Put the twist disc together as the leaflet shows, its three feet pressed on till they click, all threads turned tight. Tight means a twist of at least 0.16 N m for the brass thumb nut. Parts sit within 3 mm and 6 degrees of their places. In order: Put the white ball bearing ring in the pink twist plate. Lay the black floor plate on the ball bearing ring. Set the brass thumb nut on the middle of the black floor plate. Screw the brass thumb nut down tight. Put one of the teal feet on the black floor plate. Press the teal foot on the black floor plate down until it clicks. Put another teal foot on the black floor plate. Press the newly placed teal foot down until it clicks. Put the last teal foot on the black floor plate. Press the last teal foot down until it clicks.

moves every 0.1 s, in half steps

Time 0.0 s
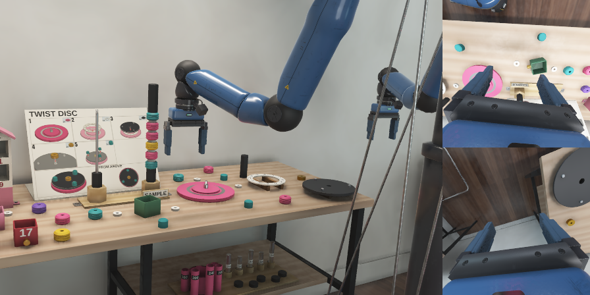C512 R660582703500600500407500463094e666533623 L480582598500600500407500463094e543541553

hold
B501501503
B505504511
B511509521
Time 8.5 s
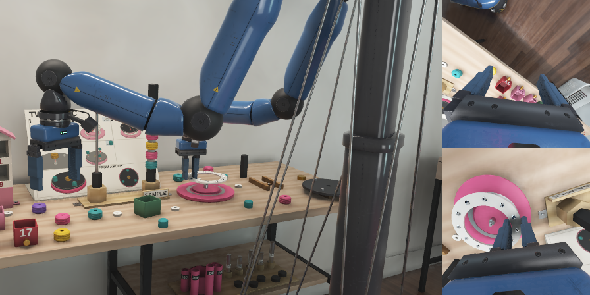C512 R482615647500600500407500464023e555543615 L415582508500600500449500414094e493541511

R502526500496500504500
R502528500498500504500
R500524500
R500520500500500502500
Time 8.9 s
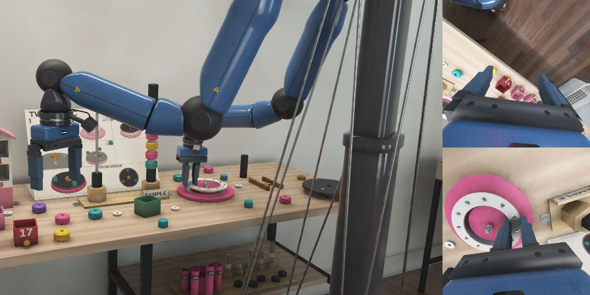C512 R482621647497600499407497464023e555543616 L415582508500600500449500414094e493541511

R500516500
R502510500
hold
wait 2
R500500500500500500513
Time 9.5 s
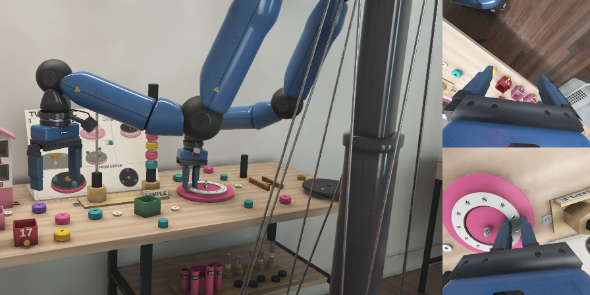C512 R482623647497600499407496464023e554542616 L415582508500600500449500414094e493541511

hold
hold
hold
hold
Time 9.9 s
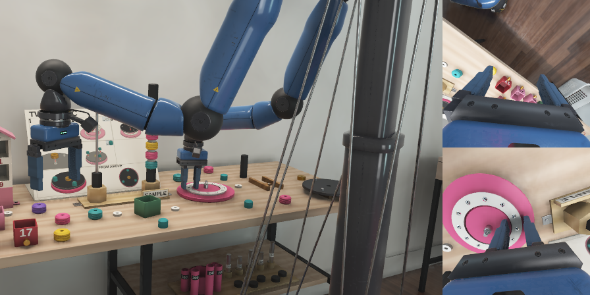C512 R482623647497600499407496464036e554542616 L415582508500600500449500414094e493541511

hold
hold
hold
R500484500
R504468502500502498500
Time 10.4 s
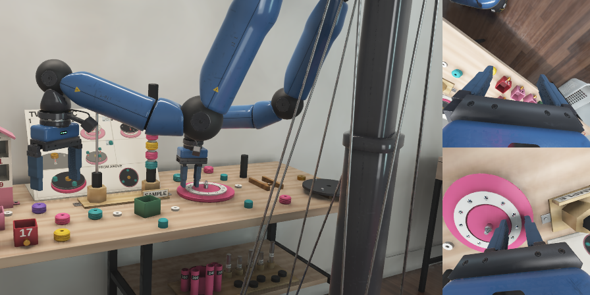C512 R482621647497600499407497464036e555543616 L415582508500600500449500414094e493541511

R524454509500508496500
R547446522502516492500
R576452534505526488500
R596460543505534484500
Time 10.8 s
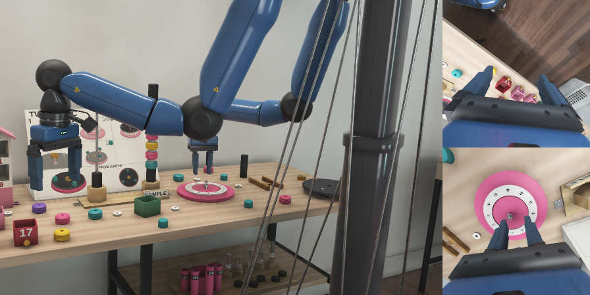C512 R495610653504600501402504479036e561544614 L415582508500600500449500414094e493541511

R608472547503538482500
R610484547503540482503
R612492547501540482500
R612498547501540482505
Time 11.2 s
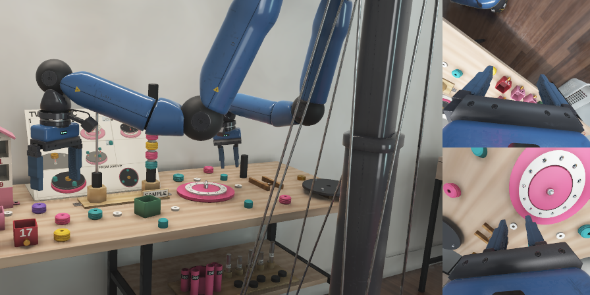C512 R519606663516599499402516508041e570546612 L415582508500600500449500414094e493541511

R612504549499540482500
R610506547497540484500
R610508545495542484500
R610510545495540484504
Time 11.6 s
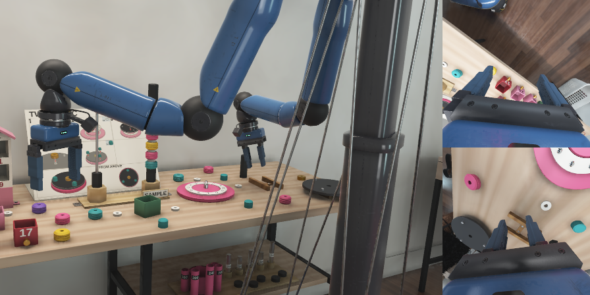C512 R544608673526596489412528537045e573546613 L415582508500600500449500414094e493541511

R610510545495540486500
R608512545493540486500
R608510545491540486500
R606510545491540488500
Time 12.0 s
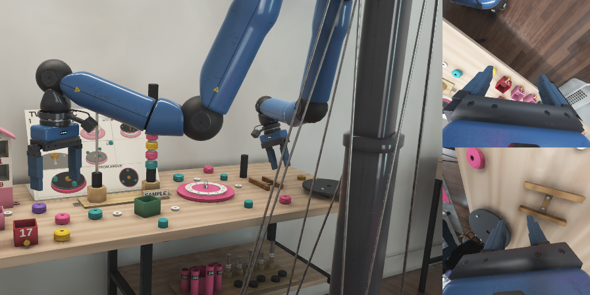C512 R567610683529592475430538560045e574545621 L415582508500600500449500414094e493541511

R606512545491540488500
R604512543490538490500
R594510540490534492500
R582508534492530492500
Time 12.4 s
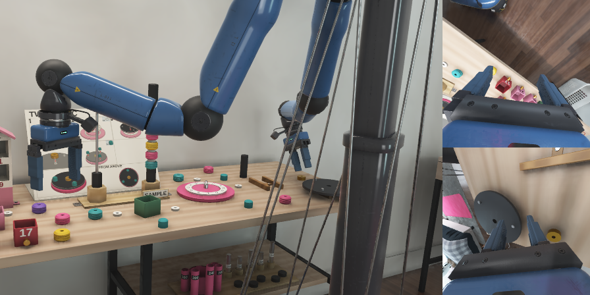C512 R588613692526588460451547573045e578541636 L415582508500600500449500414094e493541511

R557504523494522494500
R533502514498512496500
R514500507500504498500
hold
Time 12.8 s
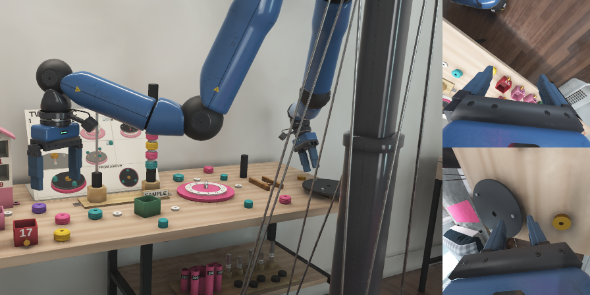C512 R595613695524587456459550576045e580538645 L415582508500600500449500414094e493541511

R500500500
R500500500500500500500
hold
R502502500
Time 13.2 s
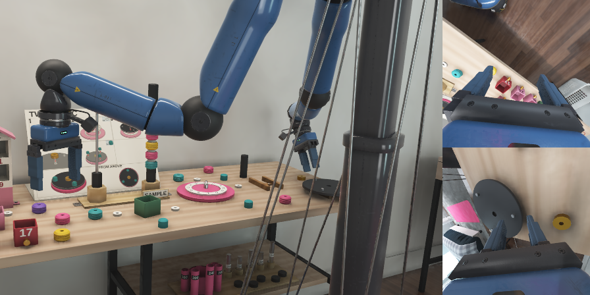C512 R595613695524587456459550576045e581537645 L415582508500600500449500414094e493541511

R502510496
R504520490500498500500
R507530484
R509536480500498500500
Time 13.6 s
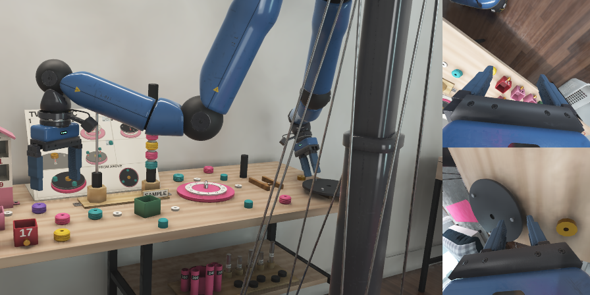C512 R596619692524586456458550576045e581538644 L415582508500600500449500414094e493541511

R509532484
R507524488
R504512494
hold
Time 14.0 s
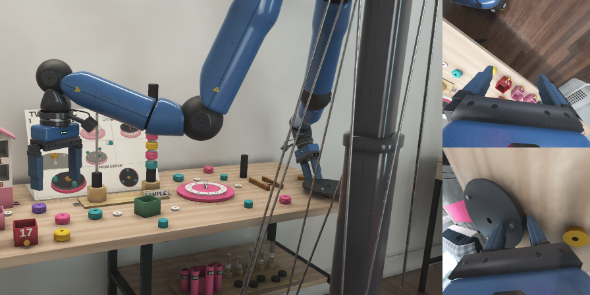C512 R597623690525586456458550575045e581538644 L415582508500600500449500414094e493541511

hold
R500500500500498500460
R500500500500498500460
R500500500500500500460
hold
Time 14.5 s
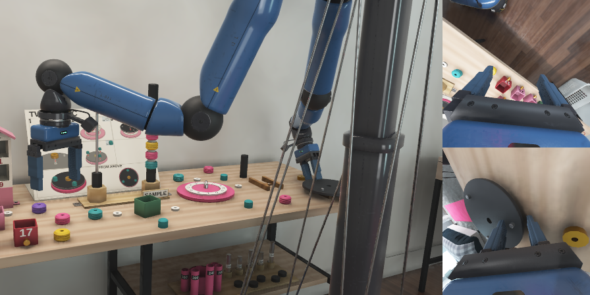C512 R597623690525586456457550575041e581538643 L415582508500600500449500414094e493541511

hold
R500498500500500500467
hold
hold
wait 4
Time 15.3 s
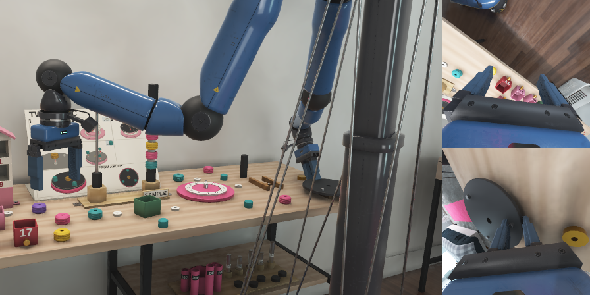C512 R597623690525587457457550575029e581538643 L415582508500600500449500414094e493541511

R500482498
R492466496500502500500
R457464490500510500500
R419468484498520500500
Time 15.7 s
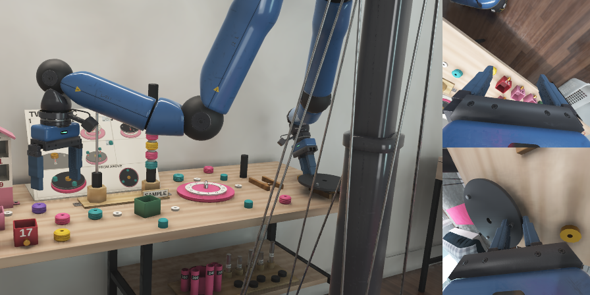C512 R591617689522587456461549578029e580540639 L415582508500600500449500414094e493541511

R393478479498526500500
R381486476498528500500
R375488476496530500500
R375488476496532500500
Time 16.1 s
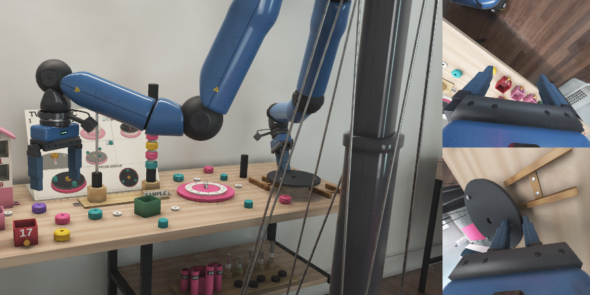C512 R564614684512587452480550584029e574541637 L415582508500600500449500414094e493541511

R375486476496530502500
R375484474496530502500
R375484474496530502500
R375486476496530502500
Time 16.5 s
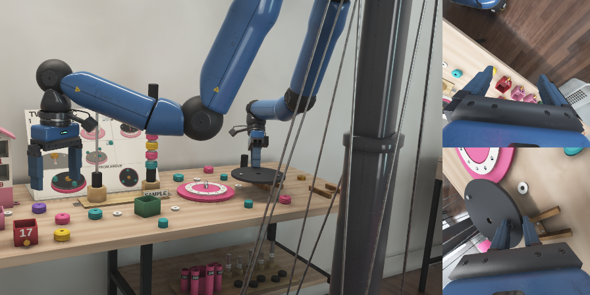C512 R537611678500586449499551586029e568540637 L415582508500600500449500414094e493541511

R375488476498530500500
R375490476498530500500
R383498478500528500500
R395502481502524500500
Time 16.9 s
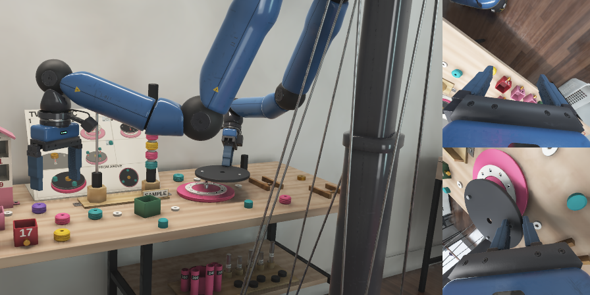C512 R510611673490587451518550585029e560538637 L415582508500600500449500414094e493541511

R423502486500518500500
R453502490498512500500
R478502497
R494504498
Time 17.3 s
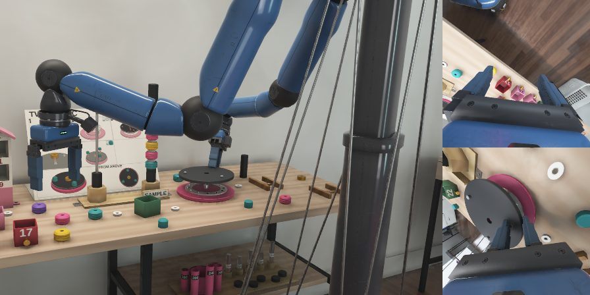C512 R501612671487587452525550583029e555537638 L415582508500600500449500414094e493541511

R500502500
hold
R500498500
hold
hold
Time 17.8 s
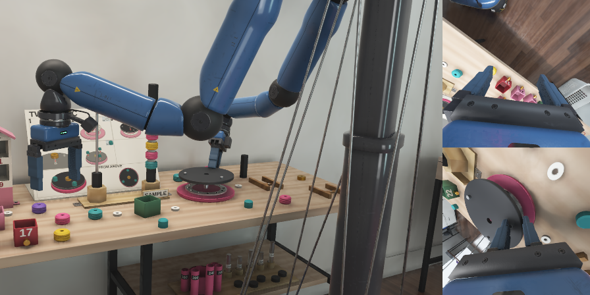C512 R501612671486587452524550583029e555536638 L415582508500600500449500414094e493541511

R502508500498500502500
R502518502
R502522502496502502500
R502520502
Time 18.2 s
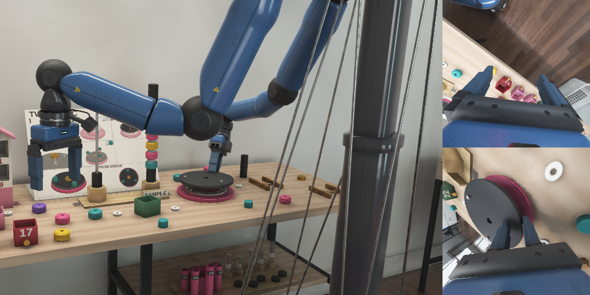C512 R502617672485586451524551582029e554535640 L415582508500600500449500414094e493541511

R502520500498500502500
R500518498
R500514500
R500512500
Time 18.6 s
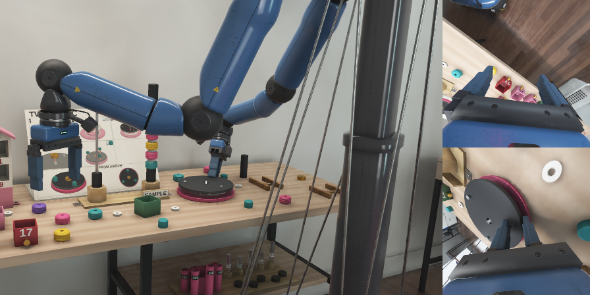C512 R502621672485586451524551583029e553534643 L415582508500600500449500414094e493541511

hold
hold
hold
R502498498
hold
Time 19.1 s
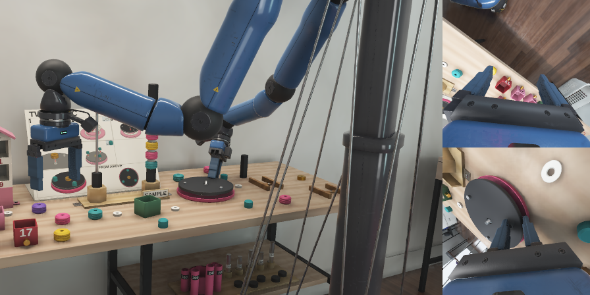C512 R502622672485586451524551583029e552533643 L415582508500600500449500414094e493541511

hold
R500498500500500500514
hold
hold
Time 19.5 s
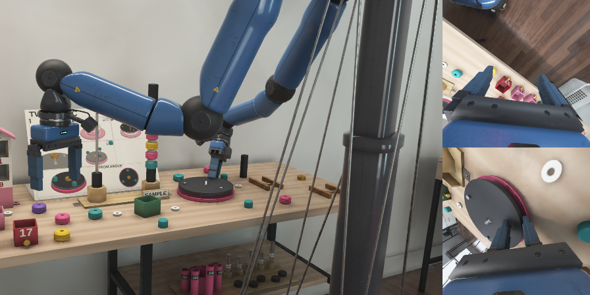C512 R502622672485586452524551583029e552533643 L415582508500600500449500414094e493541511

hold
hold
hold
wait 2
R502488508
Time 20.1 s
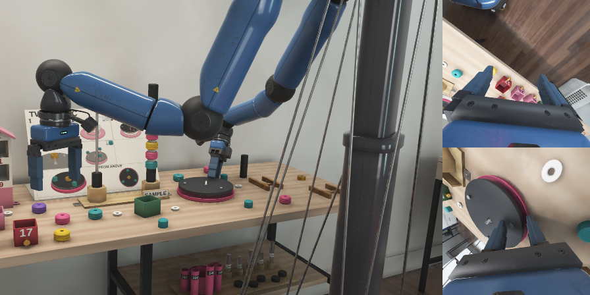C512 R502621672485586451524551583043e552533643 L415582508500600500449500414094e493541511

R509474516
R529466523504492500500
R553468528508480498500
R582478530514466497500
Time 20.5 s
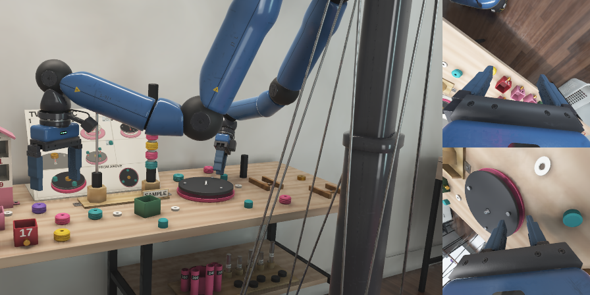C512 R508615677489588453518548586043e556535641 L415582508500600500449500414094e493541511

R602490533518456497503
R612496537520450499500
R614496541520448499505
R612500543518448501500
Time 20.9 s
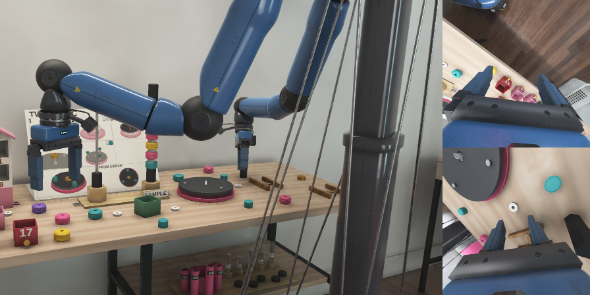C512 R532613685504594466486534593048e565540635 L415582508500600500449500414094e493541511

R610502547518448503503
R609504551518448505500
R607506553518448507500
R605508555516448509500
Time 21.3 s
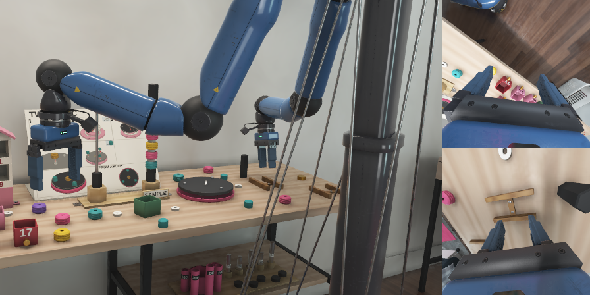C512 R556614696510598482449521584051e572543631 L415582508500600500449500414094e493541511

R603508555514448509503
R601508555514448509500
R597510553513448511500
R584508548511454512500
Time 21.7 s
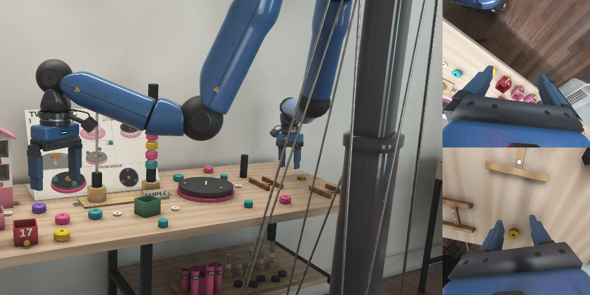C512 R578616708505600495419507559054e579543632 L415582508500600500449500414094e493541511

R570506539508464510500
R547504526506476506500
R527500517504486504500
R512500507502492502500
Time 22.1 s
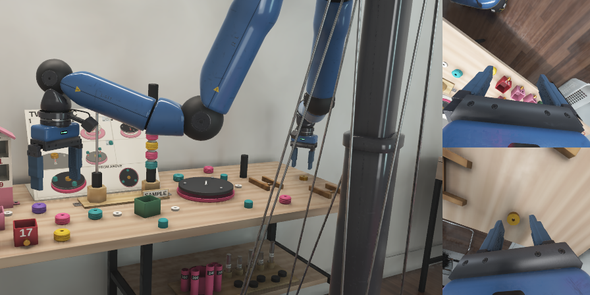C512 R589617714500600500409500541054e583541636 L415582508500600500449500414094e493541511

hold
hold
R506510502
R512524505500500500497
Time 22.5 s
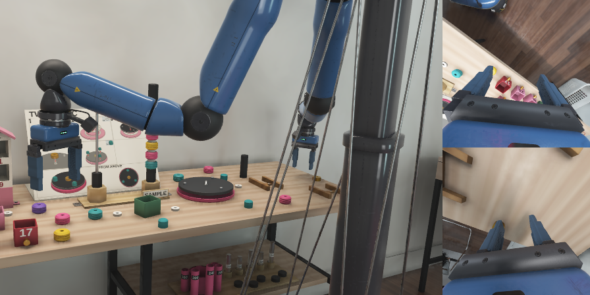C512 R590618714500600500408500540054e583541637 L415582508500600500449500414094e493541511

R510534508
R506540504
R502538500
R500528500
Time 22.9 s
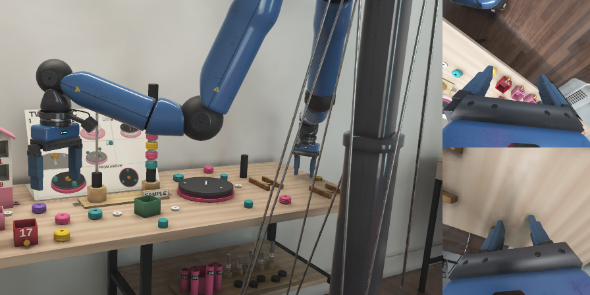C512 R592626715500600500408500540051e584539641 L415582508500600500449500414094e493541511

R500514500
R500504500
hold
R500498500500500500460
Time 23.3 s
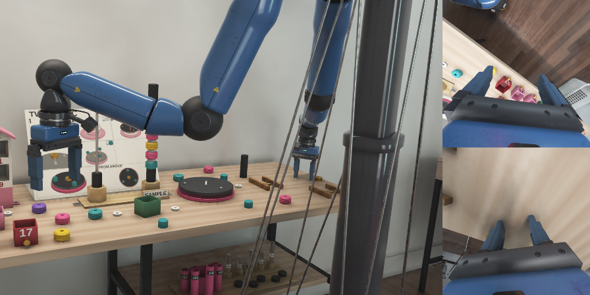C512 R592628715500600500408500540051e584539642 L415582508500600500449500414094e493541511

R500498500500500500460
R500500500500500500463
hold
hold
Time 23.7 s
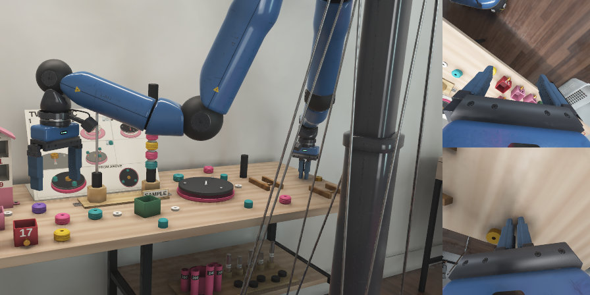C512 R592628716500600500408500540011e584539642 L415582508500600500449500414094e493541511

hold
hold
hold
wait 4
R500500500500500500540
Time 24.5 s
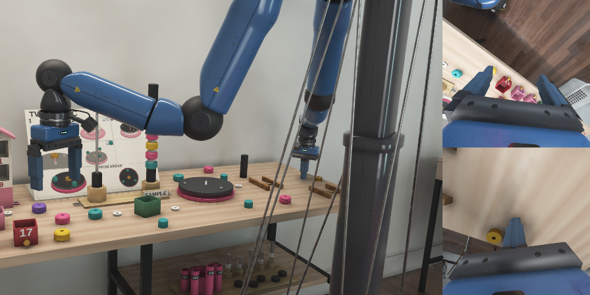C512 R592628716500600500408500540000e584539642 L415582508500600500449500414094e493541511

R500500500500500500540
R500500500500500500540
R500498500500500500540
R500498500500500500540
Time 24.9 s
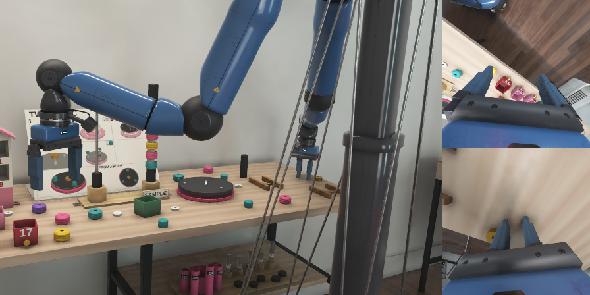C512 R592628716500600500408500540037e584539642 L415582508500600500449500414094e493541511

R500500498500500500533
hold
hold
R500494500
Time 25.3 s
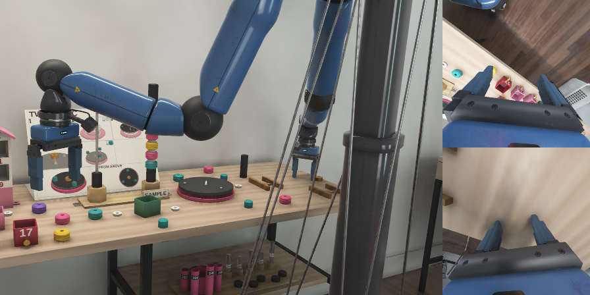C512 R592628715500600500408500540062e584539642 L415582508500600500449500414094e493541511

R500484500
R500472500
R500456500
R500454500
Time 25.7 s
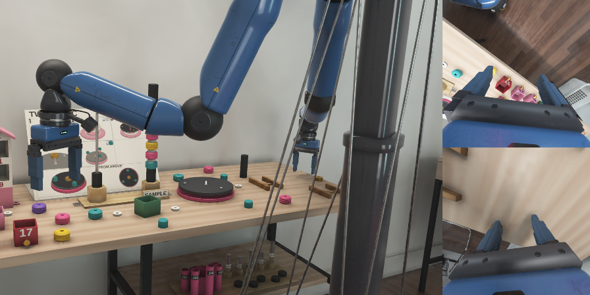C512 R592620716500600501408500540062e584540639 L415582508500600500449500414094e493541511

R500466500
R500482498
R500494500
hold
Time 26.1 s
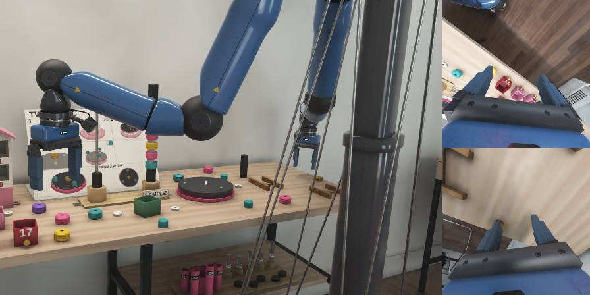C512 R592617715500600500408500540062e584541638 L415582508500600500449500414094e493541511

hold
hold
R508498500500496500500
R518498499500488500495
